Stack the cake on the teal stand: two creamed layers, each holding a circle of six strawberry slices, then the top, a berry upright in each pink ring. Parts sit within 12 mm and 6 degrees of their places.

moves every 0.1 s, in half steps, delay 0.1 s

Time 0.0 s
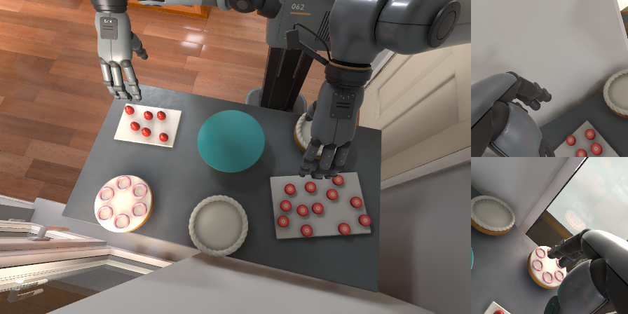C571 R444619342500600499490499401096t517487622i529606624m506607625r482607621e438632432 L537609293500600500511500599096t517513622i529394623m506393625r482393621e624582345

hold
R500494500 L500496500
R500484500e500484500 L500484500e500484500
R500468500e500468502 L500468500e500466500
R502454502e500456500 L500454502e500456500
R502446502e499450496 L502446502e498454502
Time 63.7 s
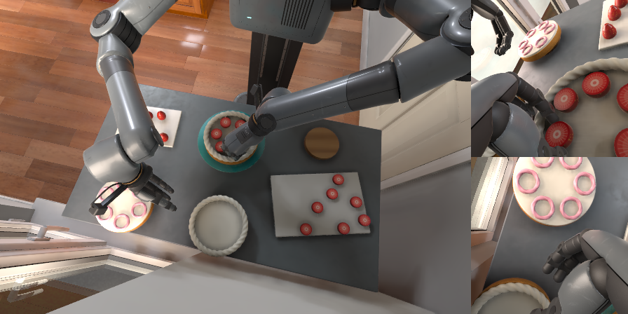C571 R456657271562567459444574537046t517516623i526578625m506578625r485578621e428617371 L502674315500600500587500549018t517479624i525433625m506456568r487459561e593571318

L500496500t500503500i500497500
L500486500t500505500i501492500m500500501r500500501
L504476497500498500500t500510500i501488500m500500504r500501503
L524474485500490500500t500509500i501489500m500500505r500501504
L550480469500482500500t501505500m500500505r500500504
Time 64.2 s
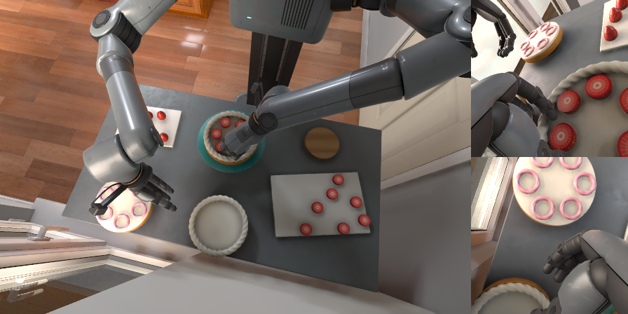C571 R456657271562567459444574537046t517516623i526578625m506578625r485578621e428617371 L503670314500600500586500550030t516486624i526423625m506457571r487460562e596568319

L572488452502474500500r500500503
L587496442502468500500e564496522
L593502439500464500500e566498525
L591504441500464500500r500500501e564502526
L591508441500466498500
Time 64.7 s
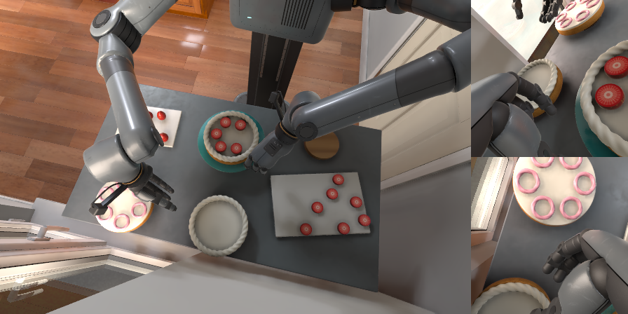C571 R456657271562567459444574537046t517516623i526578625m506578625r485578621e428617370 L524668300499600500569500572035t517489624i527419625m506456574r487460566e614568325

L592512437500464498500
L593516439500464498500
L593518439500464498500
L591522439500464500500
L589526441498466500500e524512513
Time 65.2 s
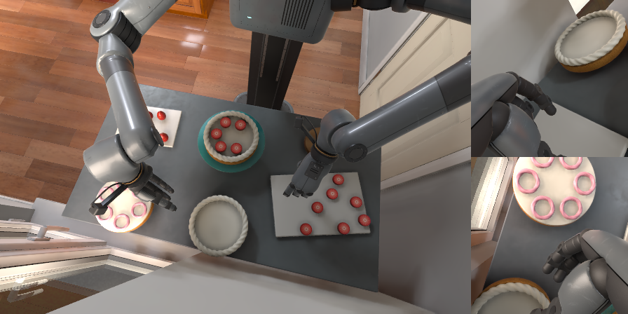C571 R456657271562567459444574537046t517516623i526578625m506578625r485578621e428616371 L549672283500600500541500591035t517489624i527419625m506456574r487460567e627571331

L585534444498466498500
L576542447500466498500
L548554467500472500500
L522558485500480500500
L506536497
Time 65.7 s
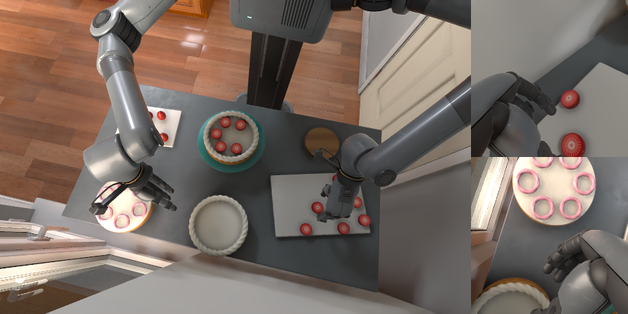C571 R456657271562567459444574537046t517516623i526578625m506578625r485578621e428616371 L568684271500600500513500599035t517489624i527419625m506456574r487460567e627578329

L500510500498496498500
hold
hold
hold
hold
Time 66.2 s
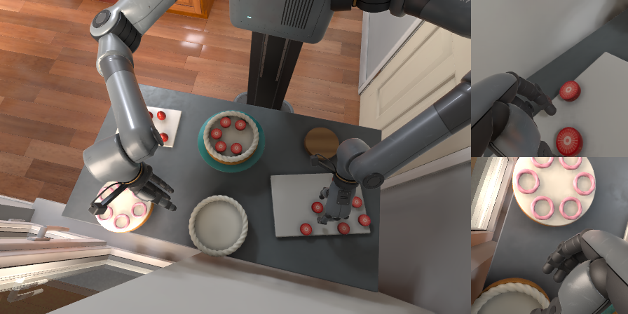C571 R456657271562567459444574537046t517516623i526578625m506578625r485578621e428616371 L568687270500600500509500600035t517489624i527419625m506456574r487460567e627578328

L498512502t500495500i500505500
L499524506
L499528504
L500522502t500496500i500506500
L500512500i500506500
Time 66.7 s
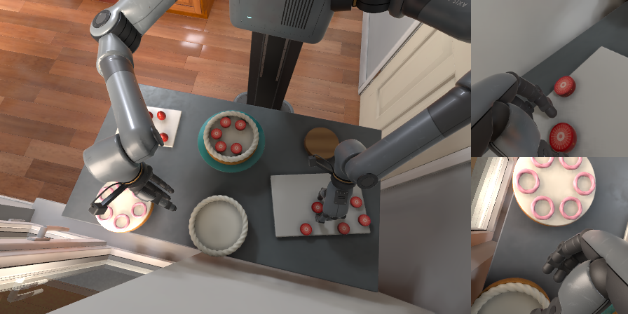C571 R456657271562567459444574537046t517516623i526578625m506578625r485578621e428616371 L568692271500600500509500600028t517485624i526423625m506456574r487460567e625581327

L500504500t500497500i500506500
L500502502t500496500i500507500
Lt500496500i500507500
Lt500496500i500507499
Lt499500500i500503499
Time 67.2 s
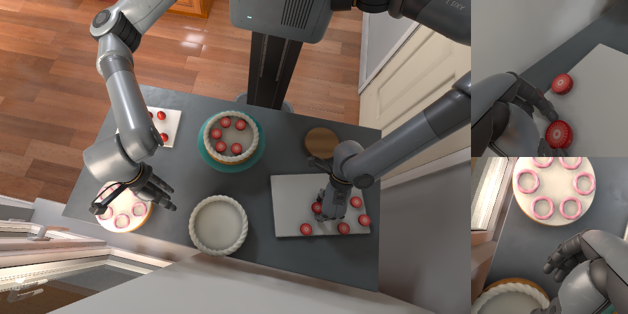C571 R456657271562567459444574537046t517516623i526578625m506578625r485578621e428616371 L568692271500600499509501600020t517480624i525431626m506456574r487460567e625582326

L500498502t500496499i499506498r500500499
L500476502t501493499i500508498m500500497r500500497
L495450505
L475434522t501493499m500500497r500500497e506462517
L453432543500498500500m500500497r500500497
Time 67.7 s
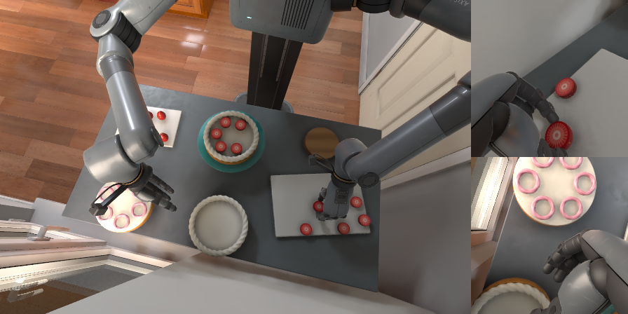C571 R456657271562567459444574537046t517516623i526578625m506578625r485578621e428617370 L567686272500600500509500600018t516480624i525434625m506456572r487460564e627577329

L437442559502496500500m500500497r500500497
L428456566502496500500m500500497r500500497
L425466569
L423470569500498500500m500500497r500499498
L423474571500496500500e440484472
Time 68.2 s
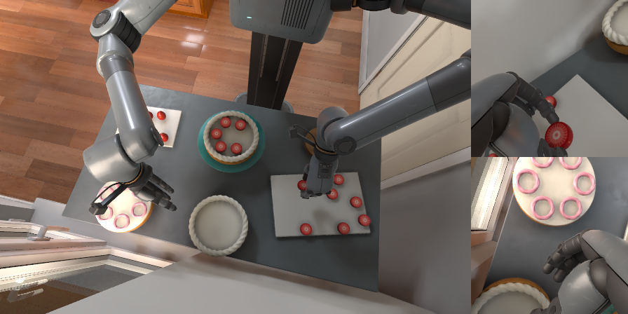C571 R456657271562567459444574537046t517516623i526578625m506578625r485578621e428617370 L549672289500600500507500600017t517479623i525435625m506456568r487460560e620571327

L421476573500496500500e429484471
L421480573m500499499r500499499e424490472
L421482571500498500500
L421486573502496500500t501493499r500499499
L421492573502496500500
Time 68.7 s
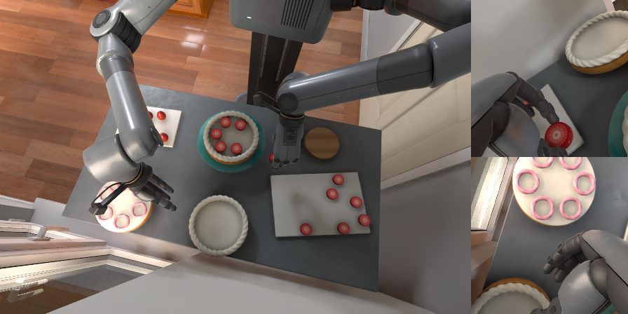C571 R456657271562567459444574537046t517516623i526578625m506578625r485578621e428617371 L528666309500600499504501600017t517478623i525435625m506455565r487458559e598569319

L423500571
L430512566500498502500
L455528542
L480536517
L497526505
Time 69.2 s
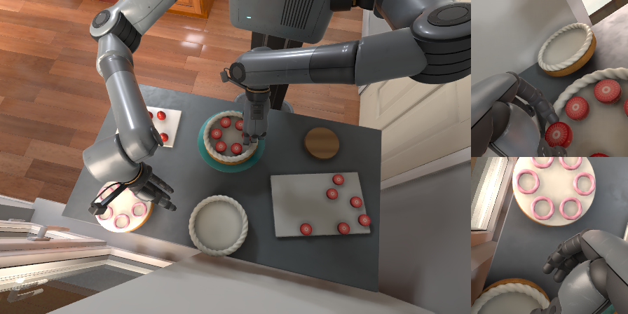C571 R456657271562567459444574537046t517516623i526578625m506578625r485578621e428617371 L511670325500600500501500600016t517478623i525435625m506455565r487458558e578575317

L502510502
hold
hold
L500504502t501496499i500504499
L500510502t500499500i500502500
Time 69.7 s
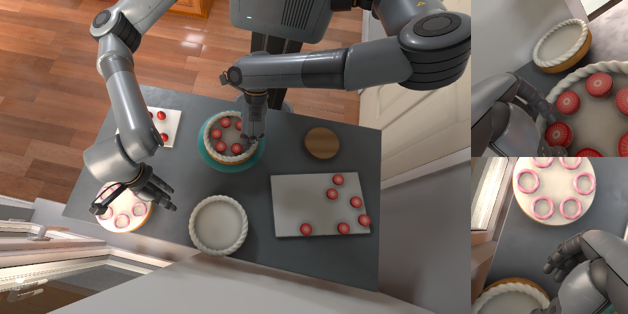C571 R456657271562567459444574537046t517516623i526578625m506578625r485578621e428617370 L511672325500600500501500600016t517477623i525435625m506455565r487458558e577576316

Lt500501500i500499500
Lt500501500i500499500
Lt500502500i500498500
L500496502t500502500i500498500
L500484500t500506500i500493500m500500501r500501501
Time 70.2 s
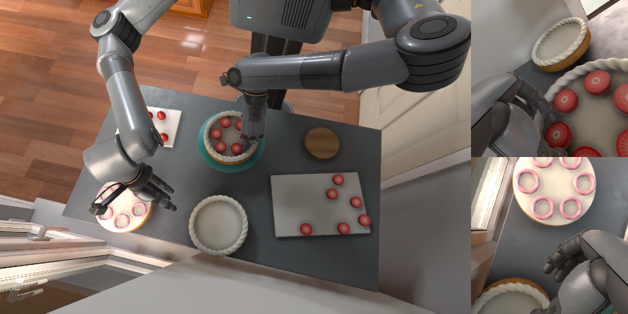C571 R456657271562567459444574537046t517516623i526578625m506578625r485578621e428617371 L511674325500600500501500600019t516480623i525433625m506455565r487458558e577576316

L500472500t500510500i501487500m500501505r500501504
L500460500i501487500m500501507r500501505
L500450500m500501507r500501506
L500448500r500501505
L500456500m500500503
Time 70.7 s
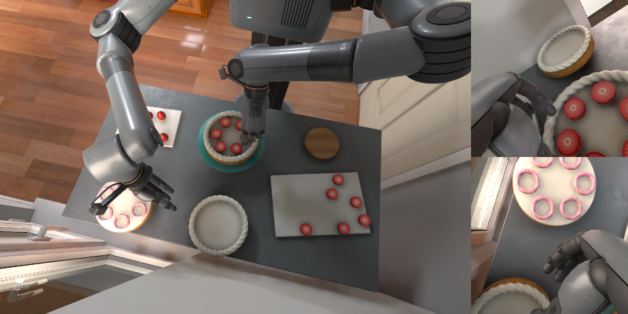C571 R456657271562567459444574537046t517516623i526578625m506578625r485578621e428617371 L511664325500600500501500600035t516489623i527419625m506457573r487459564e581570318

L500474500
hold
hold
L500500500t501499500
hold
Lt500502501i500496501m500500504r500500501
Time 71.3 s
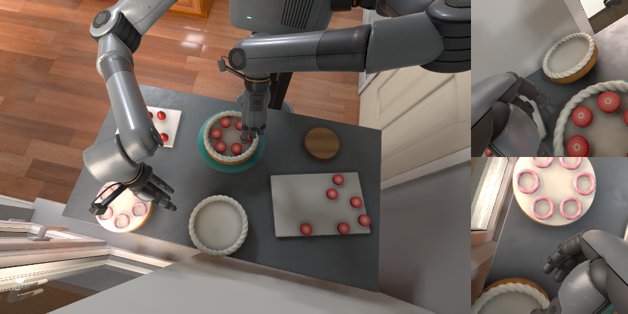C571 R456657271562567459444574537046t517516623i526578625m506578625r485578621e428617371 L511659325500600500501500600036t517490623i527418625m506457575r487460566e582568319

Lt500509501i501488501m500497520r500502513
Lt500517500i501484500m500476541r500489539
Lt500519498i502481498m500444544r497454553
Lt500515497m500446529r495436541
Lt500508498m500462509r495444517
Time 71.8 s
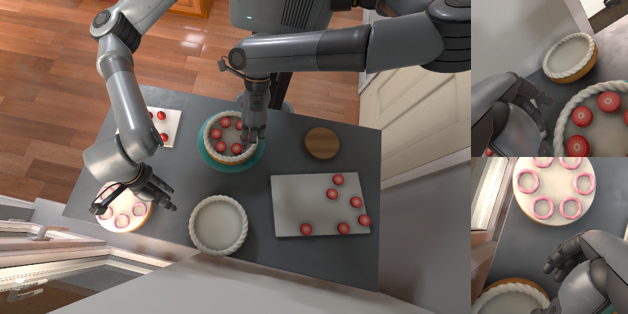C571 R456657271562567459444574537046t517516623i526578625m506578625r485578621e428617371 L511659325500600500501500600080t517507623i529398625m506423622r486438615e582568319

Li500498499m500481500r498476501
Lr499489498
hold
hold
hold
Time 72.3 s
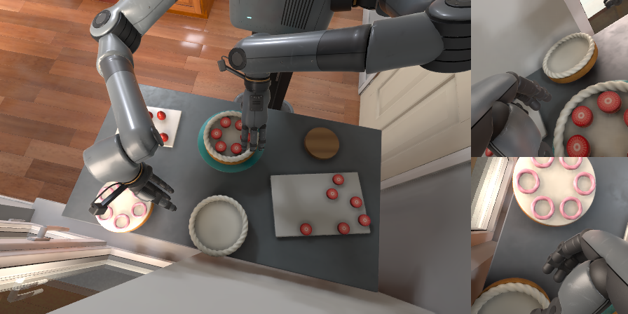C571 R456657271562567459444574537046t517516623i526578625m506578625r485578621e428617371 L511659325500600500501500600096t516512622i529394623m506393625r482394621e582568319

R503502495500496500500t500496500i500503500m500504500r500504500 L501500476507488505500t500490502i499509502m500504500r500503500
R509506491500492500500t500491500i501508500m500509500r499509500 L501500449514476510500t500484502i499514502m500509500r501509500
R511506488500492500500m500509500 L504500439516470512500t500483501i498516501m500512500r501511500
R511506488500492500500 L502500439516470512500t500489500i499511500m500512500r501510499e532514496
R509506491500490500500 L500500441514472512500i500503500m500512500r501511500e528514496
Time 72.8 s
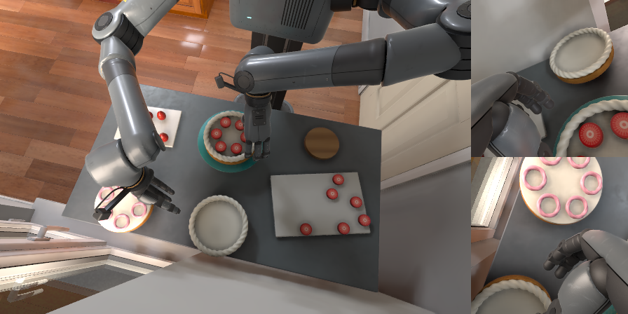C571 R458658269564567463442574534062t517508623i527586625m506586625r484586621e430616368 L511659313490599510481488598071t517495623i527411625m506405625r483404621e590571317

R509506491500490500500 L500500443514472512500i500502500m500505500r500504500e526516496
R509506491500492500500 L500500441514470514500m500505500r500505500e524518497
R511508490500492500500 L502502441516470514500i500502500m500502500r500503500e520520497
R511508488500490500500 L502502441516472514500
R509506489500490500500 L500502443514472512500
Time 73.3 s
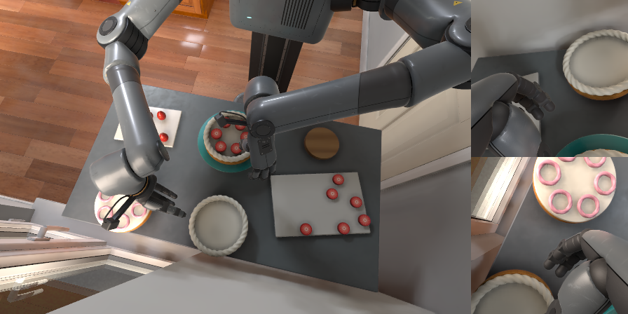C571 R461660266567567469439574528063t517507623i527586625m506587625r484587621e433616365 L510659298474594520458470586065t517494623i527413625m506413625r484412621e596577316

R509506491500490500500 L500502443514470512500
R509508491498492500500 L500506443516470512500
R509508491498492500500 L502508443516472512500
R509508491500490500500 L502508443514472514500
R509508491500490500500 L501508445514472514500
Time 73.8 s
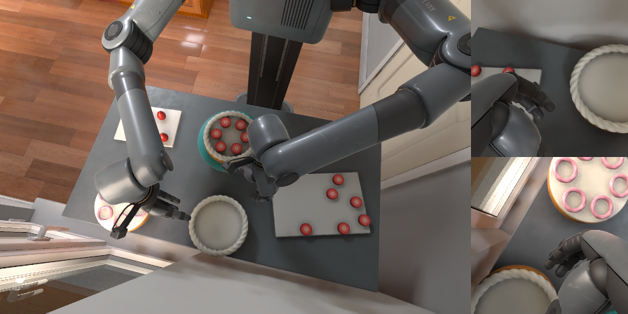C571 R463662264570567474437574523063t517507623i527586625m506587625r484587621e436616362 L510660284459588524443455569065t517494623i527413625m506413625r484413621e597582315

R511508490500492500500 L501510445514470512500
R509508491500492500500 L501510445514470512500
R507508491500490500500 L501512445514472512500
R507510491500490500500 L501514445516472514500
R507512491500492500500 L501512445516470514500
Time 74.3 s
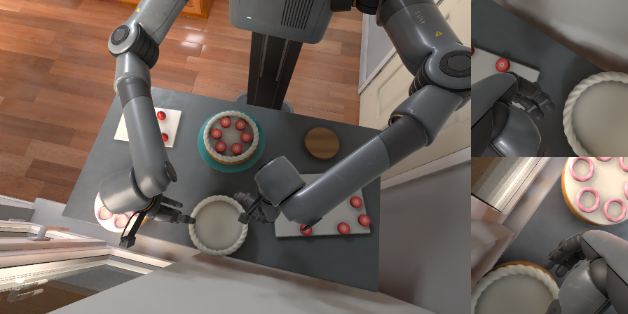C571 R466665261572567481435574517063t517507623i527586625m506587625r484587621e442616358 L509663267441577522433437541065t517494623i527413625m506413625r484413621e594592314

R507512493500492500500 L501514447514470512500
R503512495500492500500 L501516447514470512500
R502512500500494500500 L500522456512474513500
R500510500 L501526466510478511500
R500506500 L502518482507486505500
